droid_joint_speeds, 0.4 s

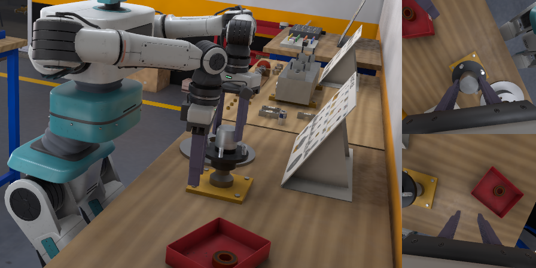R joints 122 56 -118 108 -74 84 37, 432 -281 137, 0 0 -100, 18 -98 0, 52. L joints 101 6 -88 84 -79 94 -31, 432 -37 155, 0 0 -100, -94 33 0, 57. Torso joints 306. Base. Camera 733 -1310 625, -26 90 -35, 94 31 10

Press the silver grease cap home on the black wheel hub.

[0.00, 0.00, 0.00, 0.01, 0.00, 0.00, 0.01, 0.59, 0.01, -0.01, 0.01, 0.00, 0.01, 0.02, 0.00, 0.39, 0.002, 0.000, 0.000, 0.000]
